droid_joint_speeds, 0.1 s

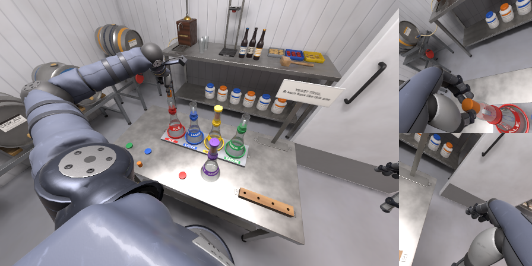R joints 91 64 -78 125 -115 82 -119, 499 -239 342, 0 0 -100, 100 0 0, 96, tips 15 -12 123, 21 106 124, 4 106 125, -13 107 122, -28 104 102. L joints 68 89 -59 107 60 -80 61, 479 541 327, 0 0 -100, -73 -68 0, 16, tips 15 -31 124, 24 -62 125, 6 -62 125, -10 -42 56, -22 -42 51. Torso joints 754. Head 39 48. Camera 111 49 683, 52 42 -75, 63 -78 0

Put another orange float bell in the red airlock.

[0.00, 0.01, 0.00, 0.00, 0.00, -0.01, -0.01, 0.00, 0.000, 0.000, 0.000, 0.000, 0.000, 0.000, 0.000, 0.000, 0.000, 0.000, 0.000, 0.000, 0.000, 0.000, 0.000, -0.10, 0.02, -0.07, 0.04, -0.06, 0.14, 0.10, 0.99, 0.000, 0.000, 0.000, 0.000, 0.000, 0.000, 0.000, 0.000, 0.000, 0.000, 0.000, 0.000, 0.000, 0.000, 0.000, 0.000, 0.00, 0.00]
